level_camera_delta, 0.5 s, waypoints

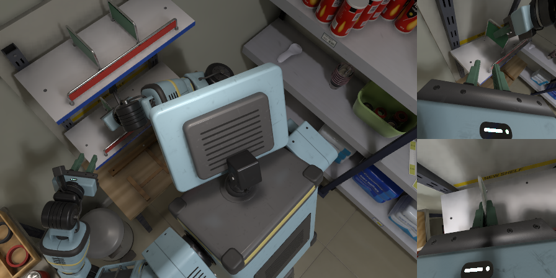R -254 1013 501, -45 78 44, 71 1 71, 4. L -304 985 328, 9 45 89, 99 1 -11, 28. Base. Camera 1417, 6 92 38, 100 -6 0

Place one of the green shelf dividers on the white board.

R500510500500500500496 L500500500 B500500500
